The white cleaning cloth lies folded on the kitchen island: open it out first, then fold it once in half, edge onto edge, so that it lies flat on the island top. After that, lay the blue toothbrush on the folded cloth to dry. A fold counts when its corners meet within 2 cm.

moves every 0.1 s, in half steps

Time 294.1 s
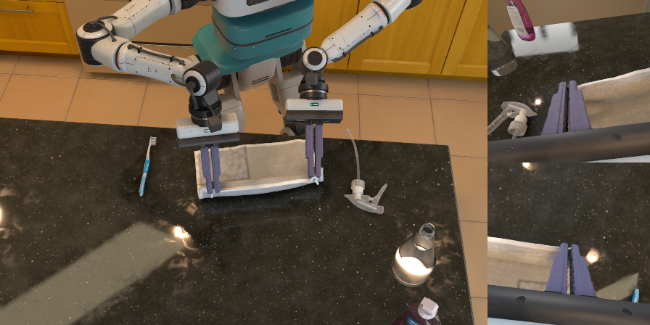C553 R477788449506591459401500486005e410741516 L534787458500545411400500500004e593738561

R481496588482500499500 L493492586480498499500
R482514584482500499500 L492512582482498499500e524518509
R487532571484502498500 L490528570484500500500e490478500
R488544556488502498500 L489542558488500500500e430408490
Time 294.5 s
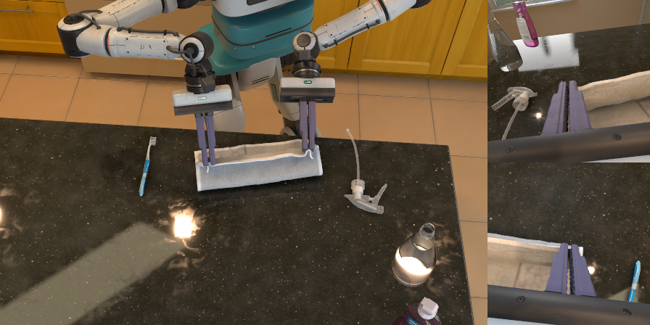C553 R474790467508584446401500486005e398745526 L532788476499532405400499501004e598737563

R490550542492500499500 L496550543491498497500e389388487
R491552532 L503550530496496499500e379422488
R495548523498500500500 L505546519e408462492
R496540513 L506538511e438488493
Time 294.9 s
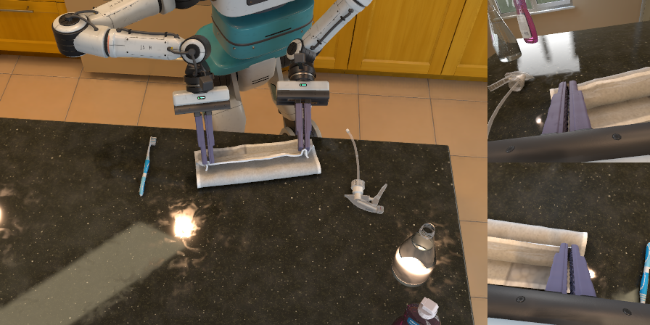C553 R473800475509581442401500486005e394748530 L531798483499527404400500501004e575720561

R497524505 L503522506500498500500e467498495
hold
hold
hold
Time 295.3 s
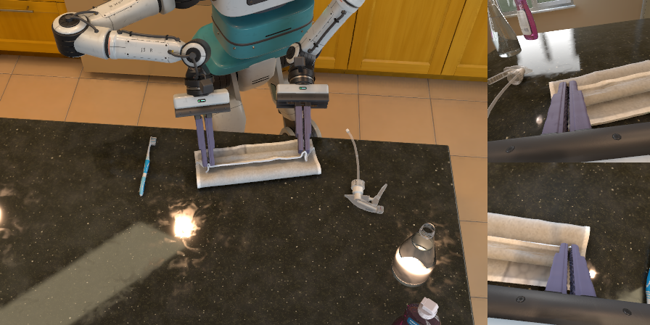C553 R473803476509581442401501486005e394749531 L531801484500527404400500500004e571720561

hold
R498492486502500502500 L502492488504498499500e519500503
R501482469507500503500 L506482471506498499500e537500506
R505470451511502504500 L511472454510500500500e548502509
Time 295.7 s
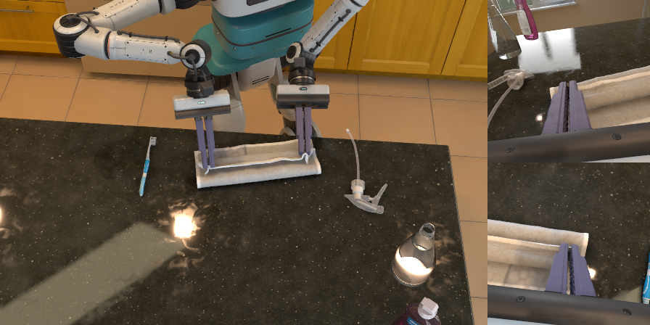C553 R474800471509583444401500485005e395748529 L532799480500530405400500500004e574720561

R505460439513502504500 L513462441512500500500e543490514
R506452432515500504500 L512454433514500500500e534488513
R506448430513500504500 L512452433512500500500e524490511
R504452449509502503500 L511454452508500501500e512486510
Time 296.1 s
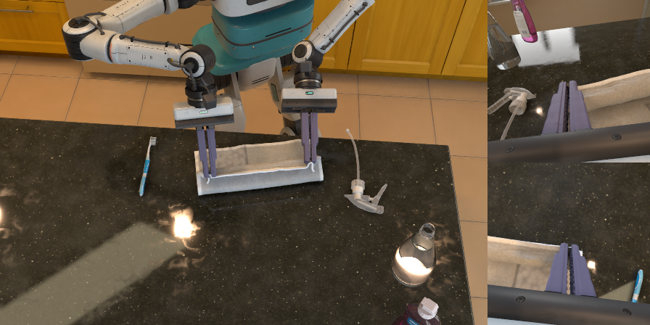C553 R475791459507588452401500485005e402743522 L533791468500538407400500500004e581718564

R500462476500502502500 L507462479502500500500
R493488519490500500500 L499486520492500499500
R488514552484500498500 L494512554486498500500e512514496
R486534557486500500500 L493530558486498500500e504526489
